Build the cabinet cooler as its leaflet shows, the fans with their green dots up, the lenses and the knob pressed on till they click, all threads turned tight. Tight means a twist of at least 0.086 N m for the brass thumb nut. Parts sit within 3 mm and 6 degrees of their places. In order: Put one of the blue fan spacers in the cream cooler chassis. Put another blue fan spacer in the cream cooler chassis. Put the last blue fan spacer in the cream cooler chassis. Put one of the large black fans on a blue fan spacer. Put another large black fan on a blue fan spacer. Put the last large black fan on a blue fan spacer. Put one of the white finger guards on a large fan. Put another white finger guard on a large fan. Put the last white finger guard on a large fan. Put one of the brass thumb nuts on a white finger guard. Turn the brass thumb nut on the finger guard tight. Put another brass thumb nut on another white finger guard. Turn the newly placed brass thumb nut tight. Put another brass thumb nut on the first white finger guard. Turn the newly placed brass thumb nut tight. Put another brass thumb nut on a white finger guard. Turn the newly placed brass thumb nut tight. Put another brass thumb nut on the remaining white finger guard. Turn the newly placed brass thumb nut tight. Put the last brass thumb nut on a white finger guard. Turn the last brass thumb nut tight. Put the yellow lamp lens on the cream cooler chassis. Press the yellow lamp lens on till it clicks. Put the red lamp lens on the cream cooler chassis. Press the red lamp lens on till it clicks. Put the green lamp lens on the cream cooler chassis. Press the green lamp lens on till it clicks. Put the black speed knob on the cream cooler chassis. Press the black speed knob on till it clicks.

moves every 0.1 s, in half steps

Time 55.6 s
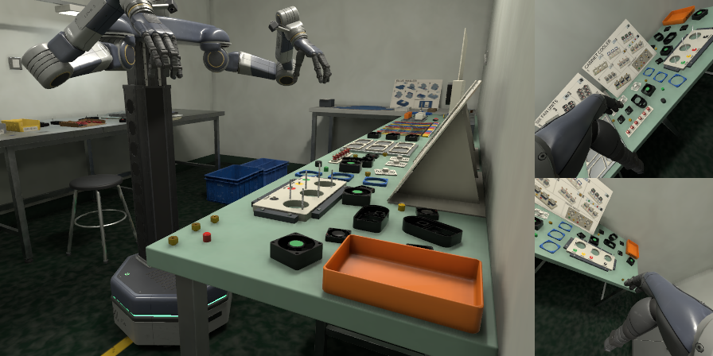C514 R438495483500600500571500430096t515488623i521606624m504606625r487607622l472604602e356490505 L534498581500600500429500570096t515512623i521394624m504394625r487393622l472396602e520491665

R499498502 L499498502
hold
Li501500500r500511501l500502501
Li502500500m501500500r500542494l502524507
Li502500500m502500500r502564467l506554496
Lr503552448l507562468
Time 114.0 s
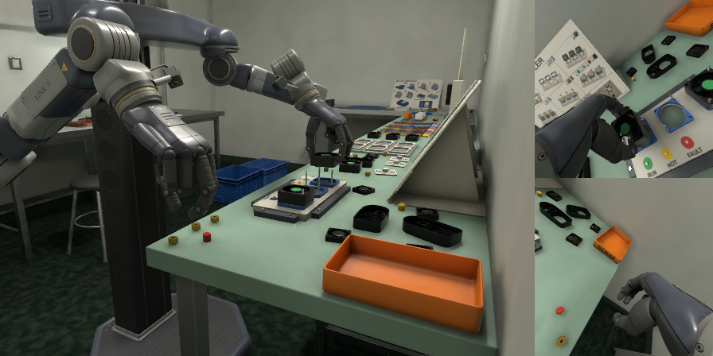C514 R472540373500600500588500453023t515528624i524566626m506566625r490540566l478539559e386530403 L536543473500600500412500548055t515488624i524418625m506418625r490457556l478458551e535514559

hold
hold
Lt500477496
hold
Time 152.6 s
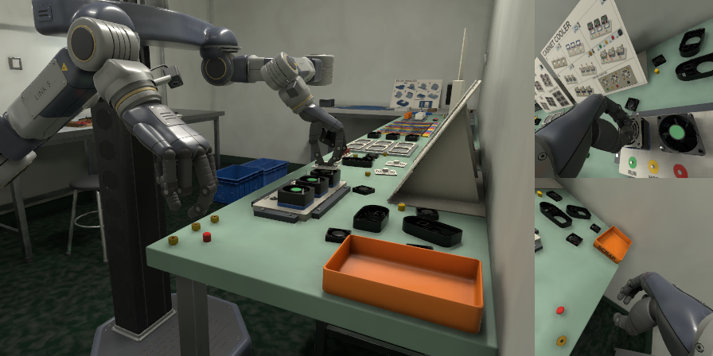C514 R472540373500600500588500453023t515528624i524566626m506566625r490540566l478539559e386530404 L535546473501600500400501501009t515465624i524443625m506438625r490457556l478458551e538491545

L499504502
hold
hold
L499498502
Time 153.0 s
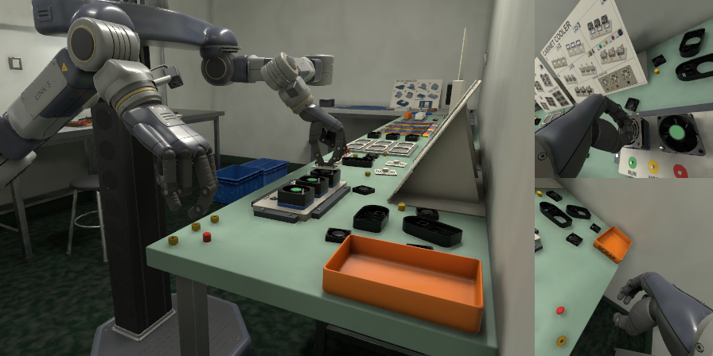C514 R472540373500600500588500453023t515528624i524566626m506566625r490540566l478539559e386530404 L535546472501600499400501501009t515465624i524443625m506438625r490457556l478458551e538491545

L499492502502502501500
L499490502500504500500
L498490503500504500500
L498494503500504500500t500490497i499503499m500506498
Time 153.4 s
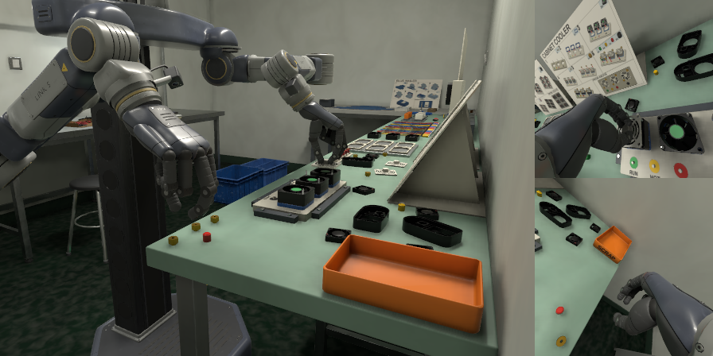C514 R472540373500600500588500453023t515528624i524566626m506566625r490540566l478539559e386530403 L535544472500600500400500504009t516465624i524443625m506438625r490457556l478458551e538491546

hold
hold
L498504503500502500500
L497508505499504502500
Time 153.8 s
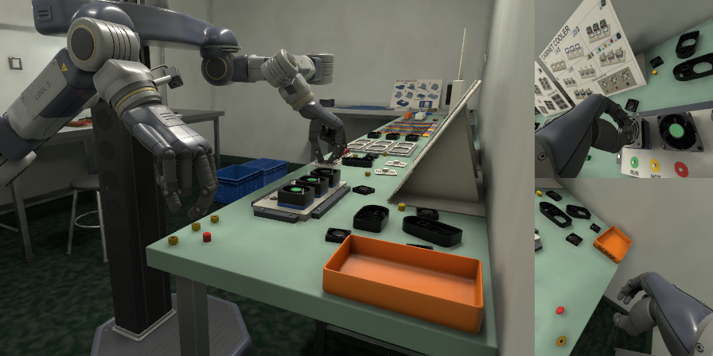C514 R472540373500600500588500453023t515528624i524566626m506566625r490540566l478539559e386530403 L535544472500600500400500505009t515465624i524443625m506438625r490457556l478458551e538491546

L498508503499504502500
L501508503500502500500
hold
hold
